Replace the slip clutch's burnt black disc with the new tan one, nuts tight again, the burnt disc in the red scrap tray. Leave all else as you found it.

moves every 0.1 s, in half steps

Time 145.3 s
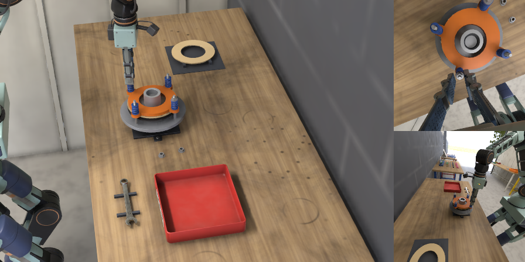C539 R446770654500600500489500401022e383668602

R500500500500618500500
R502500498500618500500
R500500500498618500500e485488529
R498500500498618500500
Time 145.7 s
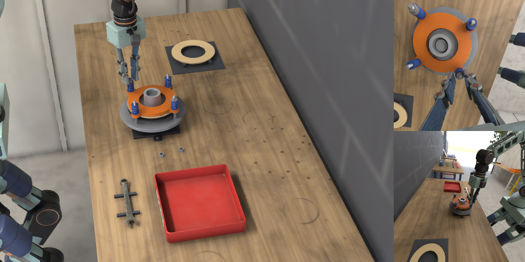C539 R446769654500600500415500447022e380664610

R500500498500616500500
R500500500500614500500
R500500500498616500500e495496517
R500500500498616500500
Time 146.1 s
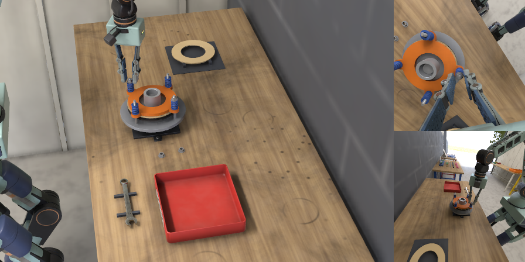C539 R446769654500600500405500532022e377663615

R500500498500610500500
R500500500500568500500
R500500500500522500487
hold
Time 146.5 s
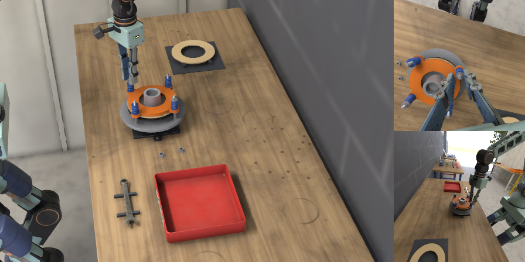C539 R446769654500600500435500576019e376662618

hold
hold
R500500500500492500500
R500500500500450500495
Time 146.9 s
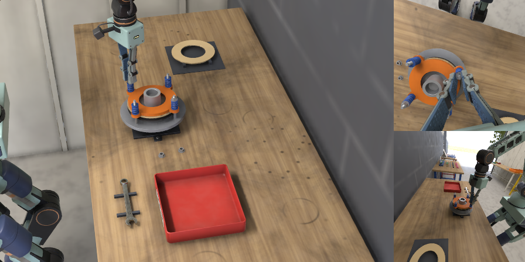C539 R446769654500600500433500574013e376662618

R500500500500406500504
R500500500500386500500e512506476
R500500500502384500500
R500500500502384500500
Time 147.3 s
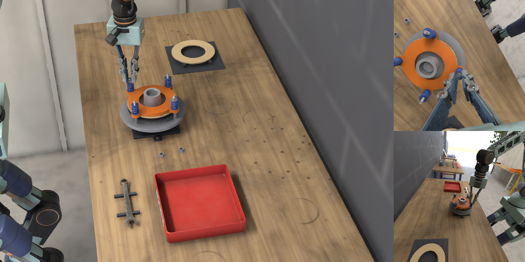C539 R446769654500600500400500505012e378663613

R500500500502382500500
R500498500500382500500e515510469
R500498500500382500500
R500498500502384500500
